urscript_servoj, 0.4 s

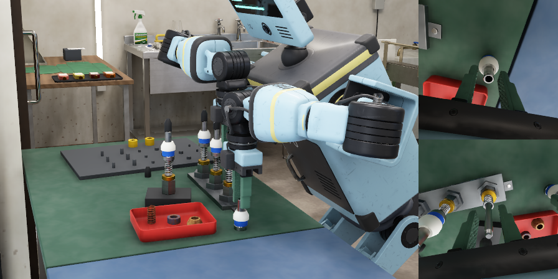R joints 142 -1 -89 100 -69 87 -78, 351 93 134, 0 0 -100, 1 100 0, 32. L joints 140 60 -101 133 100 -88 71, 384 246 68, 0 1 -100, 1 100 1, 32. Torso joints 346. Base. Camera 882 1385 531, -34 -91 -25, -94 35 1
servoj([2.4849, -0.0236, -1.5472, 1.7500, -1.2025, 1.5203, -1.3649]) # right
rq_move(181) # right
servoj([2.4408, 1.0508, -1.7579, 2.3135, 1.7493, -1.5415, 1.2366]) # left
rq_move(181) # left
set_torso([0.346])
set_base([0.000, 0.000, 0.0000])

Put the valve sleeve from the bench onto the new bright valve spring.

servoj([2.5888, 0.0152, -1.4340, 1.6489, -1.0814, 1.6629, -1.4427]) # right
servoj([2.4202, 1.0556, -1.7717, 2.3194, 1.7182, -1.5173, 1.2365]) # left
rq_move(255) # left
set_torso([0.348])
